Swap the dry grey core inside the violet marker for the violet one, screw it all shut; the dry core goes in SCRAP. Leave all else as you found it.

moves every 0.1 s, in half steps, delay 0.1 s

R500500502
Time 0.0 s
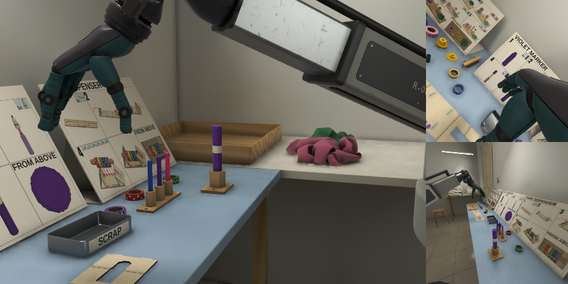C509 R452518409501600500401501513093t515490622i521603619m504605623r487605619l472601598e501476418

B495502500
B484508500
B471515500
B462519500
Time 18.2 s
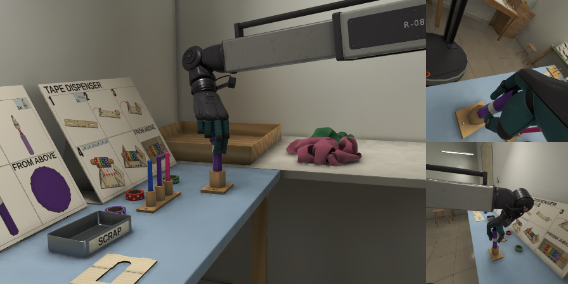C509 R500549530500600501508501400028t516526621i524570623m506570622r492529571l482531561e516495542

R500500500500610502500r500502505l500501506
R500498498500612502500r500501503l500501502
R500498498500612504500r500501503l500501502
R500498498500612504500l500501504
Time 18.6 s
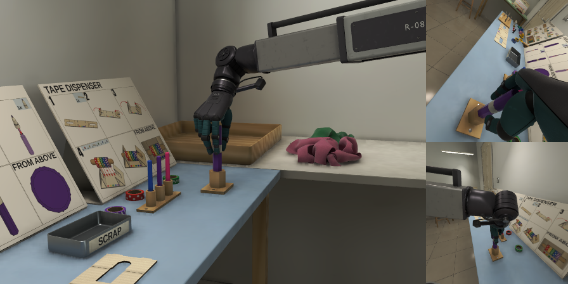C509 R500549530501600500434501425029t515526621i523569623m506570623r492531576l482532567e536494535

R500500498502612502500l500500504
R500500498502612502500
R500498498502612504500r499500500
R498498498502610504500
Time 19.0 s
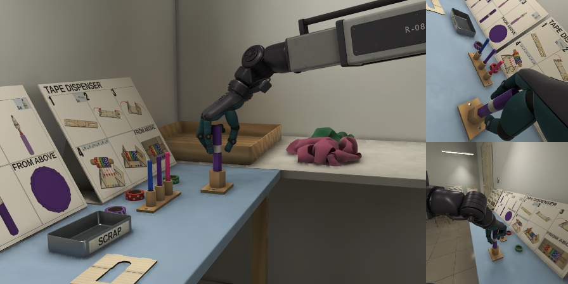C509 R501549530502600499400502497029t515526622i523569623m506570623r492531578l482532570e547494517

R496496496502602502500
R494498495504598502500
R494498497504598502500
R494498497502600502500
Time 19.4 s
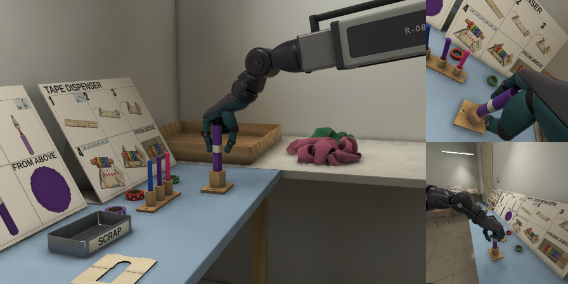C509 R501549529501600498420502559029t515526622i523569623m506570623r491531578l482532570e546494503

R496498500502604500500
R494500499502608500500
R494500499502612500500
R494498501502612498500
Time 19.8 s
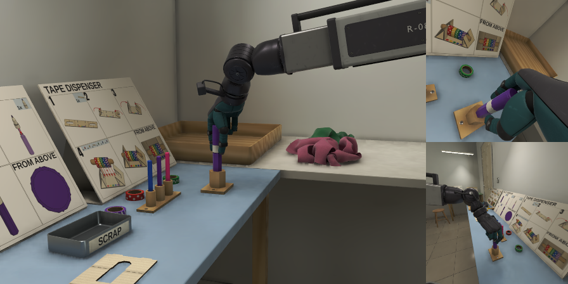C509 R501549529499600499492501600029t515526622i523569623m506570623r491531578l482532570e527494492

R494498501500612498500
R496500502500612498500
R496502502500612498500
R496502502500612498500
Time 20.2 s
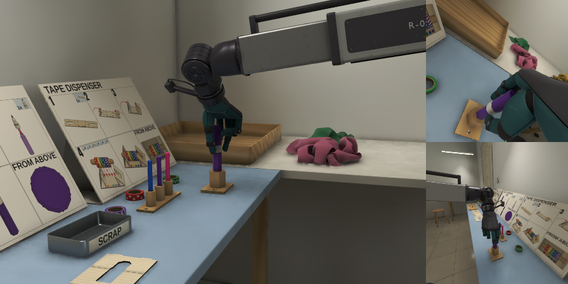C509 R500549529499600500567501574029t515526622i523569623m506570623r491531578l482532570e505495498

R498500502498610500500
R498498502498604502500
R498498502500570502500
R498500502500528500500
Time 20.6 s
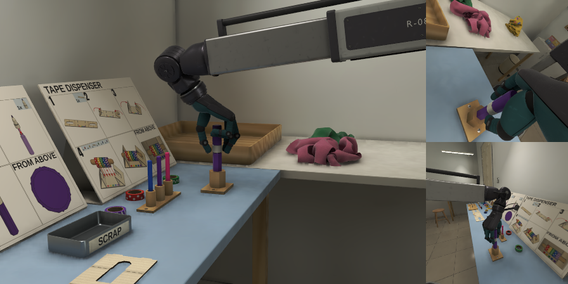C509 R500549529498600501600502507029t515526622i523569623m506570623r491531578l482532570e495495513

R500500502498506500500
hold
Ri500498500m500498500
R498496500t500504501i500494500m500494500
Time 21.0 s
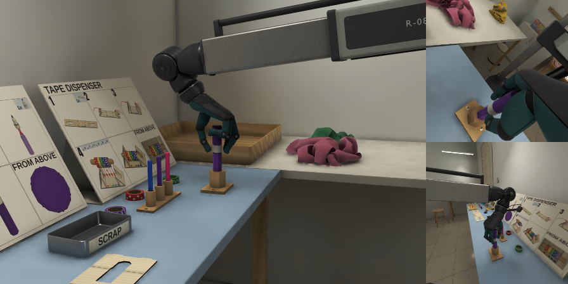C509 R500549529498600501600502501029t515526622i523569623m506570623r491531578l482532570e495495514

R498492500500500502500
Rt500504500i500494499m500494499
R500498500500496500500t500505500
R500500500500460498500t500508497i500495499m500496498r500500499l501500499
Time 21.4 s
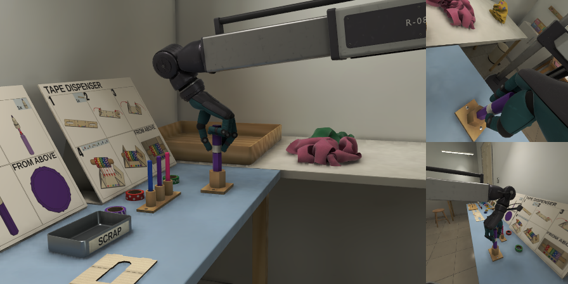C509 R500548529498600501600502501020t516529622i523563623m506564623r491531578l482532570e495493514

R498500498500418496500t501519493i499491498m500491496r501499496l501500497
R500498498501396494500t503527487i498485496m499486494l502499496
R500498498502390496500t502527488i497484496m499486494r500499496l502499496
R500498498502388500500t502526488m500486494r500499496l502500496
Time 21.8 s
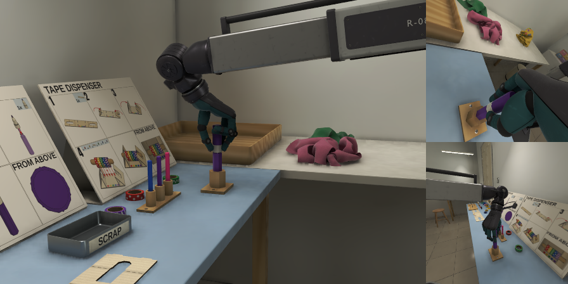C509 R500548529500600499588501548014t516533621i524562623m506562622r492531576l482532568e500494503

R502498498502388500500t501524490m500487495r500499496l501500496
R502498498502388500500t501520492i498489497m500490496r500499496l501499496
R502498498502388500500t500515494i499492498m500493497r500499496l501499496
R502498498500390500500t499511496i499495499m501496498r500499496l501500496
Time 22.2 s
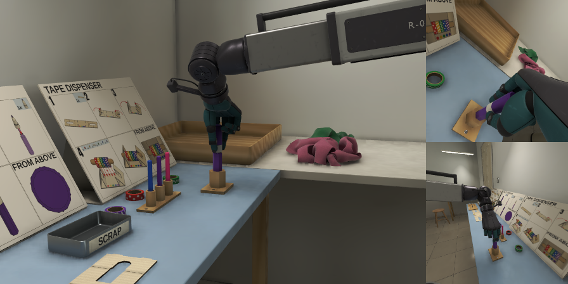C509 R500548529500600499525500597014t516532622i523561623m505561622r492529571l483531562e519493493

R504498498500390500500t498507497i500496499m500497499r500499496
R504498500500392502500t498505498i500497499m500497499r500499496
R502498500500396502500i499495499r500500497
R502500502500400502500t499509497i498493498m500494497
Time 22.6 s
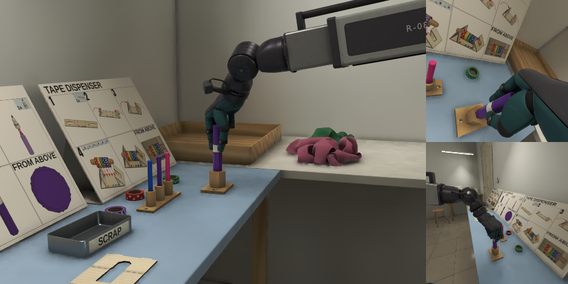C509 R500548529501600499440501580016t516532621i524562623m506563623r492528567l484531558e542492499

R502500504500402502500t500513496i498491498m500492497r500501498
R502500504500398502500t500515495i498490497m500491496r500500497l500500499
R502500504498394502500t501520492i498487496m500488495
R500500504498390502500
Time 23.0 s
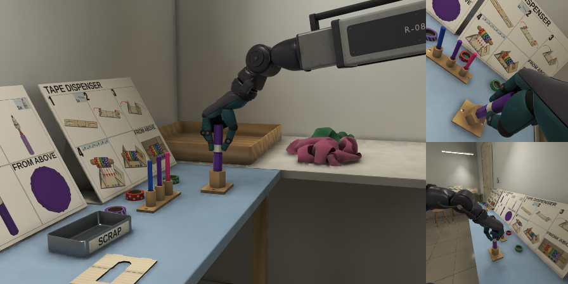C509 R501548529501600501402501519015t516533621i523562623m506562623r492528565l483531557e547493515

R500500504498388500500r499501498
R500500504498388500500t501520492i498487496m499488495
R498500504498390500500
R498500504498390498500
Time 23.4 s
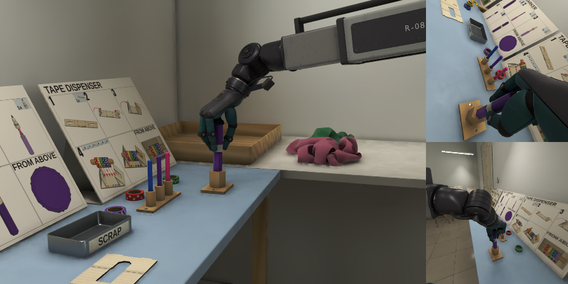C509 R500547529500600501419501442014t516533621i524562622m507562622r492529564l483531556e537493534

R498500502498390498500t501519493i498488497m499489496
R498500502498390498500t500518493i498489497m499490496
R498500502498390496500t500517493
R496500502500390496500t500515494i498490497m500492496
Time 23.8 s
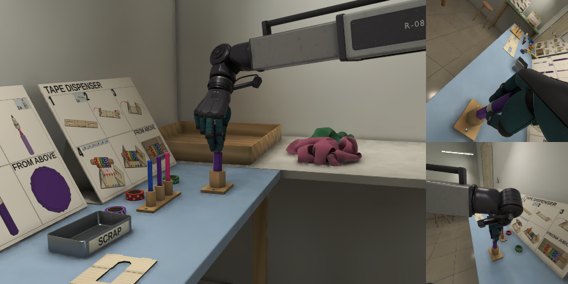C509 R500547530499600501476501403014t516532621i524561623m506562623r492529564l483531556e523493541

R496500500504388500500t500513495i498491498m500492497
R498500500504414502500t500507498i499496499m500496499r500500499
R498498500502456500500t500501500i501500500m500500501r500499500
Rt501500500i500501500m500501500r499500500
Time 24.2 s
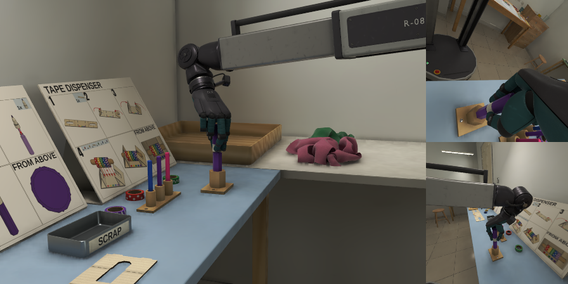C509 R500547530496600502551503414015t515531622i524562623m505562623r492529564l483531556e504493537

Rt500500499i500501500r500501500
Rt500500499m500501499r500501500
Rt499499500i500501500m500501500r500500499
Rt499498500i500502500m500502500
Ri500502499m500502500
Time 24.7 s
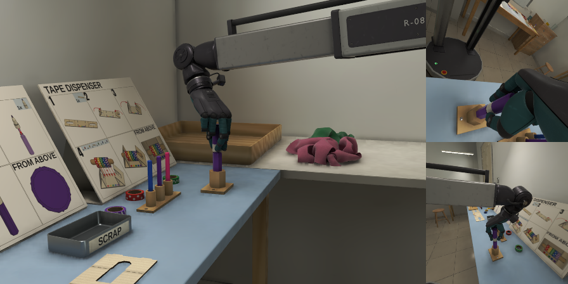C509 R500547530497600502553503415019t516530621i524564623m505564623r492529565l483531556e504493536

R500502500500524498500t500497500i500503500m500503500
R500502500496568496500t500497500i500504500m500504500r500501506l500499504
R500500502494598497500r500501507l499500508
R500500502496610500500m501502500r500501505l500500506
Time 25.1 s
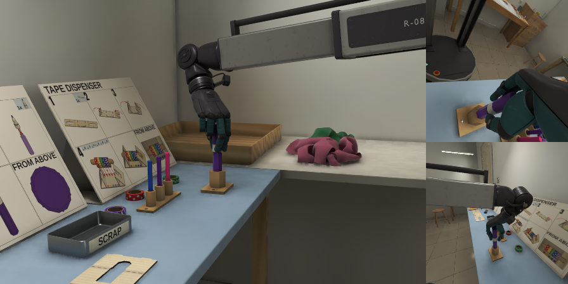C509 R500547530500600501524501403026t515527621i524568623m505568623r492529568l483530559e512493541

R502500500498610502500i500501500r500501503l500502508
R502500498500612502500r500501503
R502498498500612502500r499501503l500501505
R500498498500612504500r499501503l500500504
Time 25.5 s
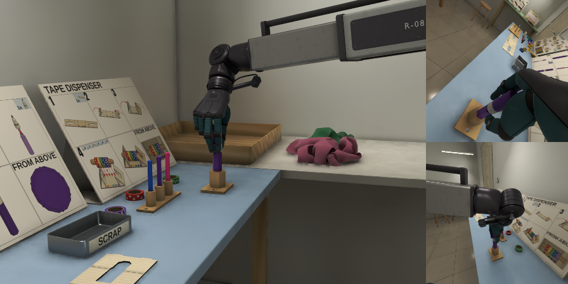C509 R500548530501600500446501416028t515526621i524569623m506569623r492531574l482531567e532493537

R500498498502610504500r499501503l500501502
R502500498502612502500r500500502l500501502
R500500498502610502500l500501502
R498498498502610502500
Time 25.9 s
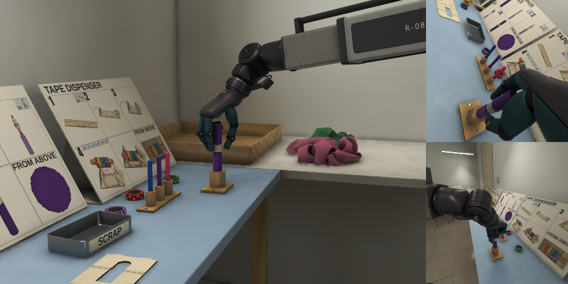C509 R501548530501600499402501482028t515526621i524569623m506569623r491531578l482532569e546493521

R498498498504608502500
R498498496504602502500
R496498496504596502500
R494498497502598502500
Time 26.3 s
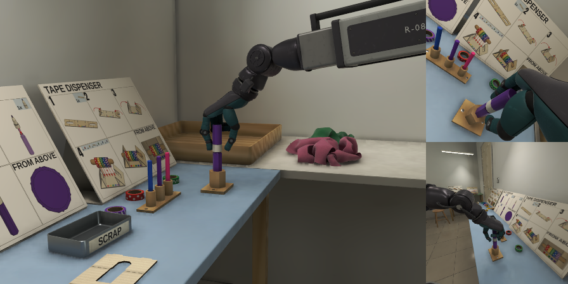C509 R501548529501600498417501556028t515526621i524569623m506569623r491531578l482532570e545492503

R494498497502600500500
R494498499502604498500
R496498500504608498500
R496498502504612498500
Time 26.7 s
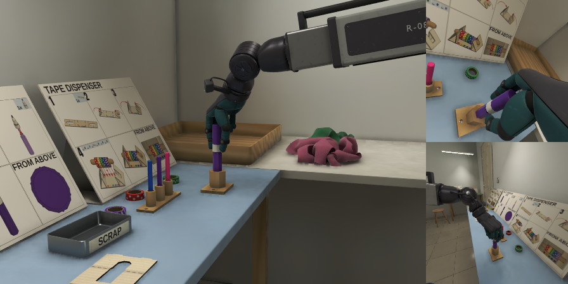C509 R501547529500600498477502597028t515526621i524569623m506569623r491531578l482532570e531493493

R496500502502612498500
R494500501500610498500
R496500500500612498500
R496500500500610498500
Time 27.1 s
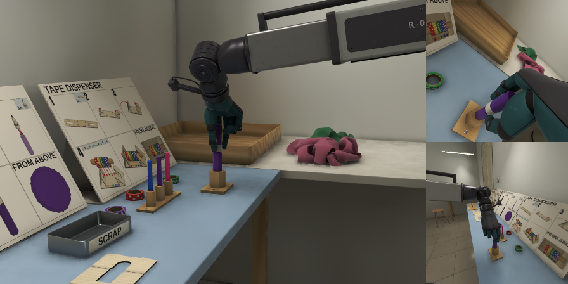C509 R500547529499600500555501583028t515526621i524569623m506569623r491531578l482532570e509493496

R496500502498610500500
R498500504498610504500
R500500502497604506500
R500498502498566502500
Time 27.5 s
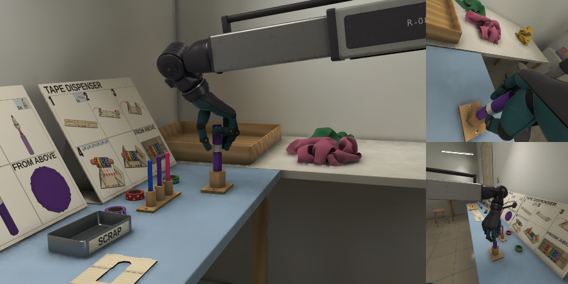C509 R500547529497600502598503518028t515526621i524569623m506569623r491531578l482532570e497493511

R500498502498524500500
hold
Ri500499500m500498500
Rt500504500i500496500m500495500
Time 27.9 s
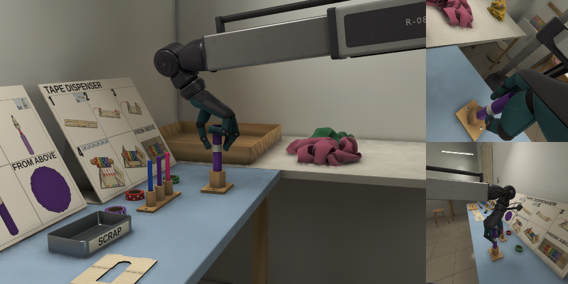C509 R500547529496600502600504498028t515526621i524569623m506569623r491531578l482532570e496493514

Rm500495500
Ri500496500m500495500
Rt500503501i500496500
Rt500503501
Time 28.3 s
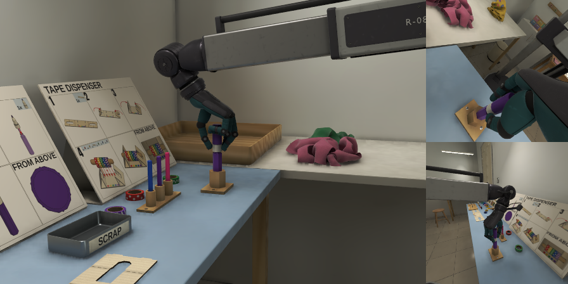C509 R500547529496600501600504498020t515529621i524565623m506564623r491531578l482532570e496493514

Rt500499500i499500500
Rt501508497i499497499m500495498r500499498l501500499
Rt501511496i499495499m499493498r500499496l502499496
hold
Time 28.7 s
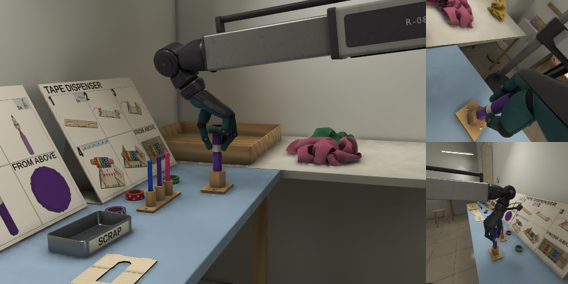C509 R500547529496600501600504499018t515530622i523563623m507563623r491531578l482532570e496493514

Rt501513495i499494498m499492497r500499496l502499496
Rt501516494i499492498m500491496r500499496l502499496
R498500500t501517494r500499496l501499496
Rt501517494i499491498m500490496r500499496l501499496
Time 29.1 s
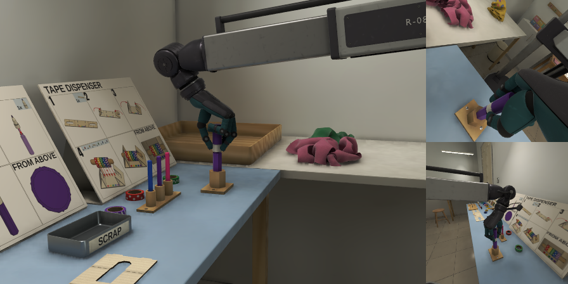C509 R500547529497600501600503499015t516532621i523562623m506562623r492530573l484530564e496493514

Rt501518493r500499496l501500497
R500500500500494500500r500499496l501500497
R500500500500456496500t501517493i498492498m500491496r500499496
R498500500499414492500t501516494r500499496
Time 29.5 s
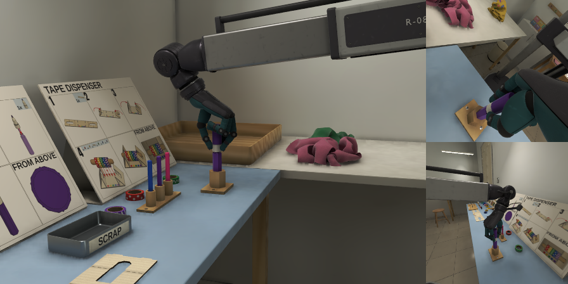C509 R500547529497600501600503504015t515532621i524562623m506562623r492528569l484530559e496493511

R498500498501394494500r500500496l500501499
R500500498502390498500t501518493i499491497m499490495
R502498498502388498500r500500497l500501499
R502498498502388498500t500517493r500500497
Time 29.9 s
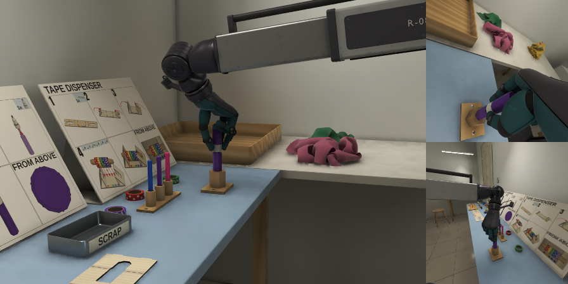C509 R500547529500600499570501572014t516532621i523562623m506562622r492528566l484531557e508493496

R502498498502388500500t500521491i498489497m500489495
R502498500502388500500t501524489i498487496m500487494
R502498500500390500500t501524489i498486496r500501498
R502498500500390502500
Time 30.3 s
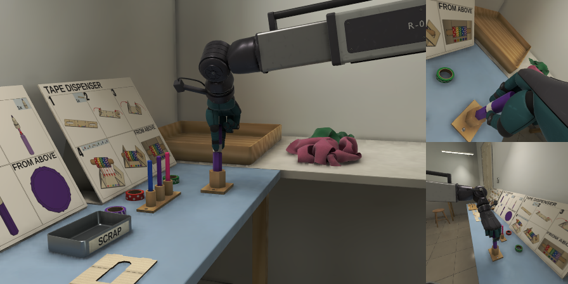C509 R500547529501600499495501600014t516533621i524562622m506562622r492528565l483531556e530493493

R504500500500392502500t500523490
R504500502502396502500t500521491i497487496m499488494
R502500502502400502500t499518493i498488497m500488495
R502500504500402502500t499516494i498489497m500489496
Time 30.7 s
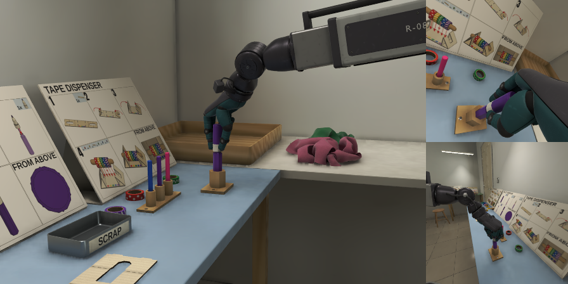C509 R500547529501600500427501568014t516533621i524563623m506562622r492529564l483531556e545492502

R502500504498402500500t499515494i498490497m500490496
R502500504498396500500t499514495m499490496
R500500504498390500500t499513495i498492498m499491496
R500502504498390502500t500517493i499489497m500489495
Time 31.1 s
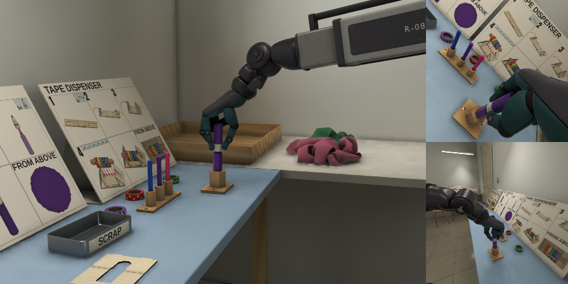C509 R501547529501600501401501510014t515533621i523563623m506563623r492529564l483531556e547492515

R500502504498388500500t501520492i499488497m500488495
R498500504498388500500t501521491i498487496m500487494
R498500504496388498500t501522490m499486494
R498500504498388498500
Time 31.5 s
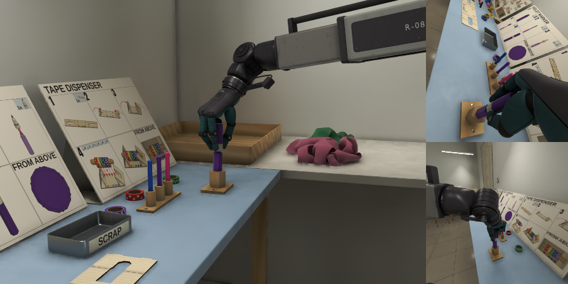C509 R500547529499600501431500427014t515533621i524562622m506562622r492529564l483531556e533493537

R498500504498388498500m499487494
R496500502498388496500
R496500500502388498500t501521491
R496500500506390501500t500519492i499488497m500488495
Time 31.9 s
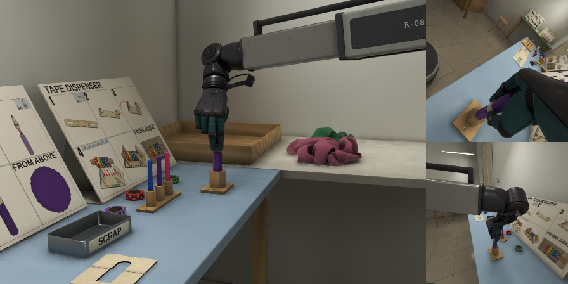C509 R500547530499600500496500400014t515533621i523562622m505562622r492529564l483531556e517493542

R498500500506414501500t500510497i499494499m500494498r500500499
R498500500502456498500t500501500i499500500m500501500r500499500
Rt500499500i499501500r499500500
Rm500501500r500500499
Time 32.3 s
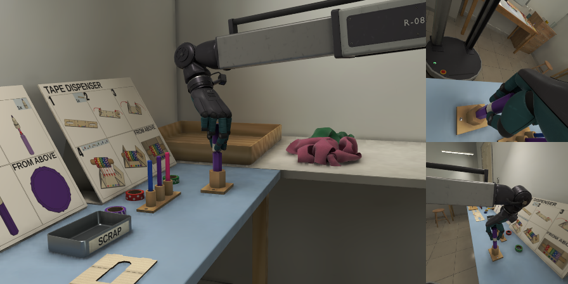C509 R500547529497600502552504415016t515532621i523563623m505562623r493529565l483531556e504492536

Ri500500499r500501500
Rt500499500i500501500m500501500
R500500502498524500500t500497500i500503500m500503500
R500500502496564498500t500494500i501506500m500506500r500500503l500500502
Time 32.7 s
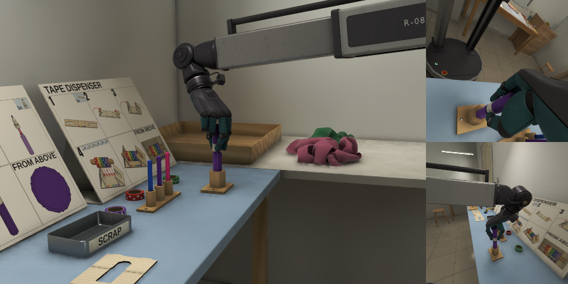C509 R500547529497600502551503414019t515530621i523565623m505564623r492529565l483531557e505492537

R500500502494594495500t500495500m501505500r499500503l499500508
R502500500496604498500i501503500r499499506l499500506
R502500500498604502500i500500501r499502508l499501509
R502500500500606502500t500500501i500499500l500501505
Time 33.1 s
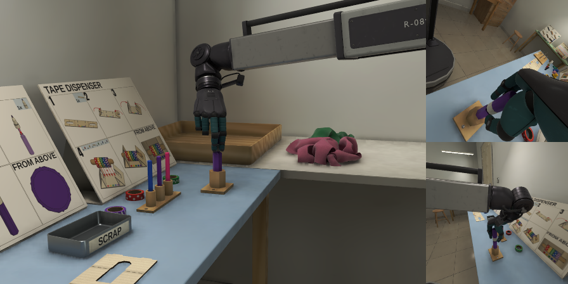C509 R500547530501600501487501401030t515525621i524570623m506570623r492529571l482531563e521493542

R502500500500606502500r500502505l500502504
R500500498500606504500r500501503l500501502
R500498498502606504500l500501502
R500498498502604502500l500500503
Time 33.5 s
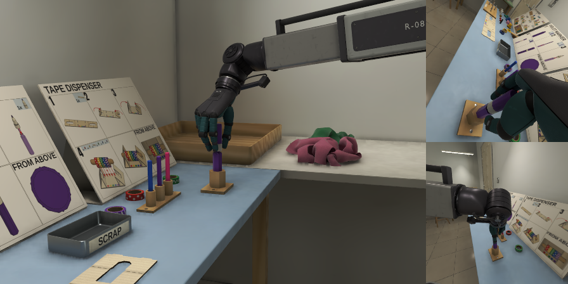C509 R500547530501600500422501438029t515525622i524569623m506570623r492531577l482532568e539493532

R500498498502604502500
R500500498502606502500
R500500498502604502500
R498498496502600502500
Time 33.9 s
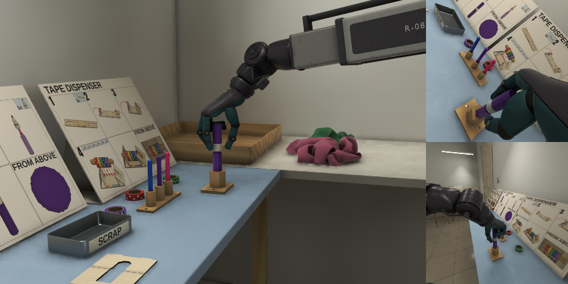C509 R501547530502600499400502500029t515525622i524569623m506570623r491531578l482532570e547492518

R496498496502600502500
R496498498504600502500
R496498498504600500500
R496498498502604500500
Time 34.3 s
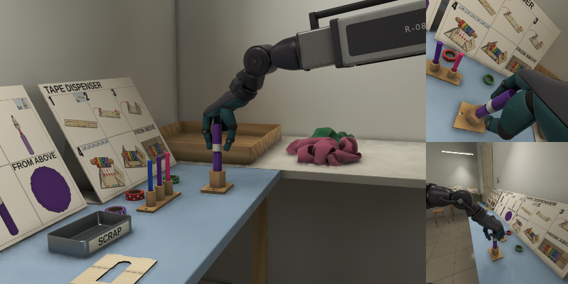C509 R501547529500600499432501574029t515525622i524569623m506570623r491531578l482532570e542492498

R494498499502606500500
R494498501502606500500
R496498502502604498500
R496500502502606498500
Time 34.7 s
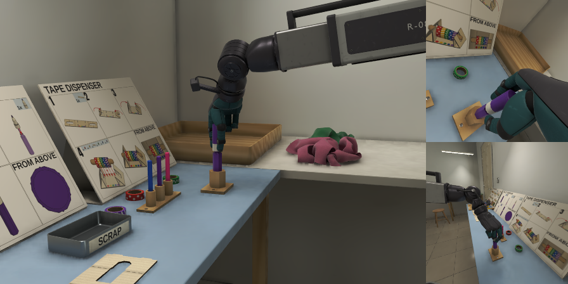C509 R500547529499600498493501600029t515525622i524569623m506570623r491531578l482532570e529492493

R496500500500606498500
R496500502500604498500
R496500502500604498500
R498500502498604498500
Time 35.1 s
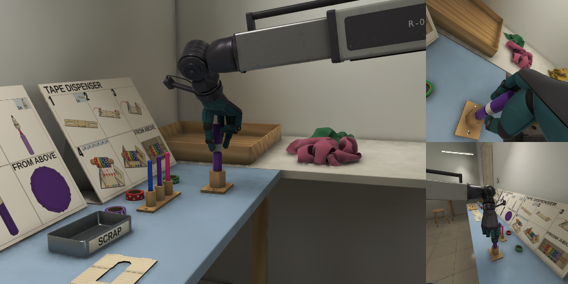C509 R500547529499600500564501576029t515525622i524569623m506570623r491531578l482532570e509493496

R498500502498590498500
R498500502498550498500
hold
hold
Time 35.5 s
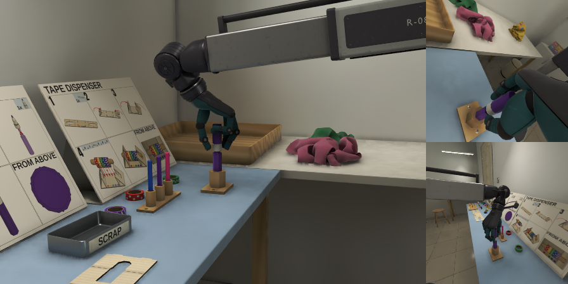C509 R500547529500600500596500527029t515525622i524569623m506570623r491531578l482532570e497493508

Rt500503500m500497500
Rt500505500i500497500m500495500
Rt500505500
Rt500505500m500495500
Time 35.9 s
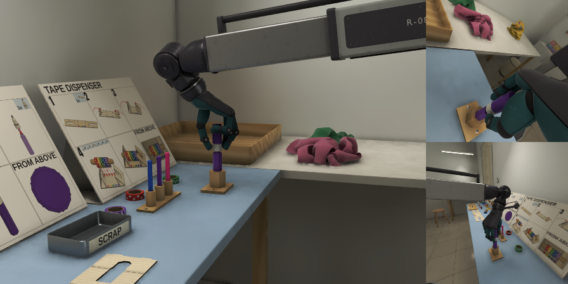C509 R500547529500600500596500527023t515529622i524568623m506566623r491531578l482532570e497493508

Ri500497500m500496500
Rt499500500
Ri500497501m501500500
Rt500504498i500499500m500498499
Rt502516494i499495498m500493497r500499497l501500498
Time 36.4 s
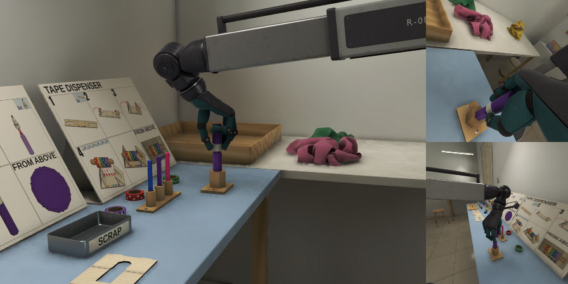C509 R500547529500600500596500527019t515530623i524564623m507564623r491531578l482532570e497493508

Rt503525490i498490497m499488495r500499496l502499496
Rt502521492i498491497r500499496
Rt502518494r500499496l502499496
Rt502518493r500499496l501499496
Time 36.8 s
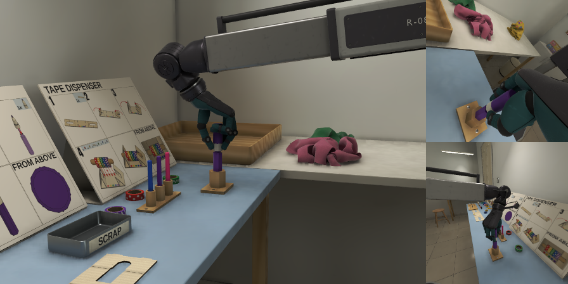C509 R500547529500600500596500527015t516534621i523564623m506563623r492531575l483531567e496493508

Rr500499496l501499496
Rt501518493m500490496r500499496l501499496
R500498500500484500500t501517494i499492498m500491496r500499496l501500497
R500498500500442500500r500499496l501500497
